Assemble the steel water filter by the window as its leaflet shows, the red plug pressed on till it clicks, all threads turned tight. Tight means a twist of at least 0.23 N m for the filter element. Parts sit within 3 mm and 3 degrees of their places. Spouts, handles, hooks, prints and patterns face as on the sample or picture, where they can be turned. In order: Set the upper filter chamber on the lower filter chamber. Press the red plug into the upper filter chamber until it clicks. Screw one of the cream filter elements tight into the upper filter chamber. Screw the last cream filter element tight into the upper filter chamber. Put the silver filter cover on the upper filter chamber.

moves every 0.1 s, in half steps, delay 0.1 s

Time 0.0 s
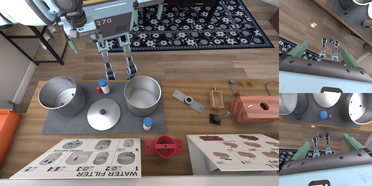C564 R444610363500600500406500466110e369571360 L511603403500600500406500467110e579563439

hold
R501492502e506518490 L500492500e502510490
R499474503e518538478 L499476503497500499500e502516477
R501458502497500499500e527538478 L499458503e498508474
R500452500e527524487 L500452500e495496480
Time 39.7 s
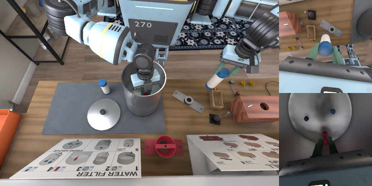C564 R510638316507598480596499528020e436568356 L591616329500600500407500536042e654580371

R500542500
R498546501
R499502498503500501500 L500500496
hold
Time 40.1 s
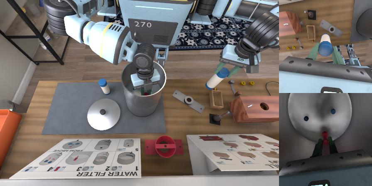C564 R510638316507597478596499528020e436568356 L591616330500600500407500536042e654580371

hold
hold
hold
R502502499499500503500
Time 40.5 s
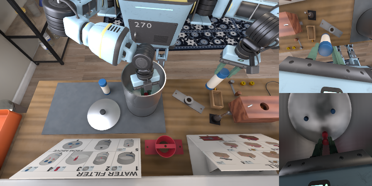C564 R510638316508598480596498528020e436569356 L591616329500600500407500536042e654580371

R500502500500500504536
hold
R501502502
hold
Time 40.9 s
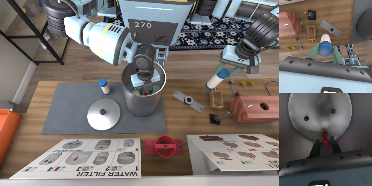C564 R510638316506598480596499528040e436569355 L591616329500600500407500536042e654580371

R498500501 L500500500
hold
hold
hold
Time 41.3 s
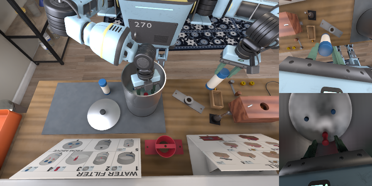C564 R510638316506598480596500528056e437568355 L591616329500600500407500536042e654580371

R500482500 L485488501
R500458500 L466476504500496500500
R500430500 L444460504500488500500
R500412500 L428448504500480500500
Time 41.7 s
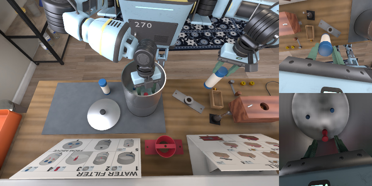C564 R510632316506598480596500528056e436566356 L586612329500600500406500534042e652579368

R500400500 L424446504500470500500
R498402501 L427448505500464500500e448458454
R489416505502498499500 L429450506500464500500e450454462
R473434513502494499500 L429450506500464500500e447452466
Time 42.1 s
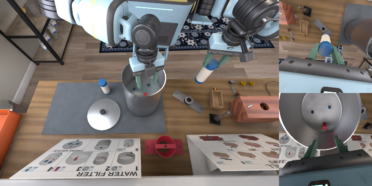C564 R509611316506598480596500529056e436557359 L570601331500600500401500511042e642571357

R445452525503486501500e480488514 L429450506500462500500e444442477
R422466537505478502500 L428450504500462500500e443438484
R410482543505470502500e412498544 L428448504498462501500e441444485
R407502546506466504500e415510545 L428454504500462500500e438454484
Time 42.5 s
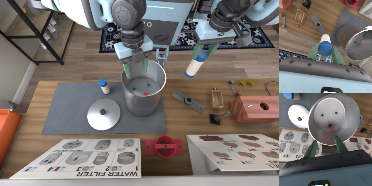C564 R496601322508598483591500541056e426554365 L555590332500600500401500483042e629559352

R411512545507464505500e423520543 L429452506500462500500e436454487
R414518543507462505500 L427452505498464501500e433454491
R418540541508462507500 L425462506500464500500e429458493
R422552537508464507500 L420468506500462500500e427460496
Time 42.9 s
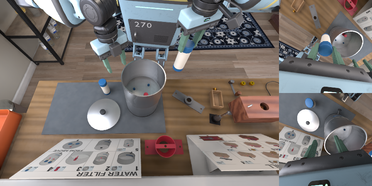C564 R479604331508599489579501562056e408557375 L541581334500600500409500459042e615549349

R431564532506464508500 L413478505500464500500e422468496
R441576529505464506500 L411492506499468503500e420476495
R447582524505464506500 L422512505498476501500e433486495
R453586521504464509500 L440534505500486500500e451502491
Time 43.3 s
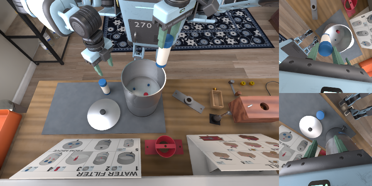C564 R463619339505600496556501583056e397567382 L521577336500600500424500435042e598542348

R458592519503464510500 L466560504e477518485
R461594520504468507500 L487578500501498502500e496532479
R466580517502476504500 L497590499e508534480
R470570515502486504500 L503600501500500500500e509550473
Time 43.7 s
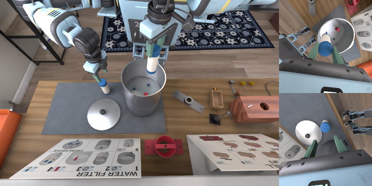C564 R454639343500600499534501594056e391576387 L514591336499600500427500431042e591544345

R478550509499494503500 L501590502
R487534506 L501576502
R495514503500500500500 L501552502
R498504501 L501534502
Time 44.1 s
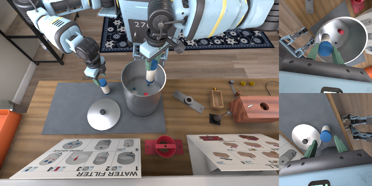C564 R450648345499600499529502596056e388581390 L514608336500600500427500431042e592554340

L500516500
hold
hold
hold
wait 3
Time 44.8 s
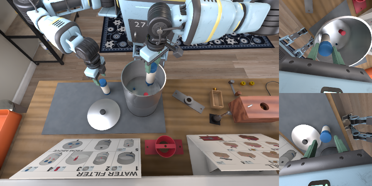C564 R449649345499600499529501596056e388582390 L514613336500600500427500431042e592556339

L497504495
L495510489
L496516491
L498518496
L500518500
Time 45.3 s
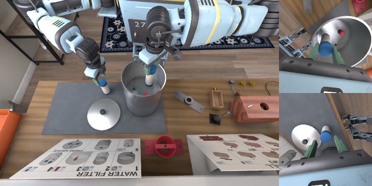C564 R449649345499600499529501596056e388582390 L513615335500600500427500431042e591558338

L500514500
L500512500
L500514500
hold
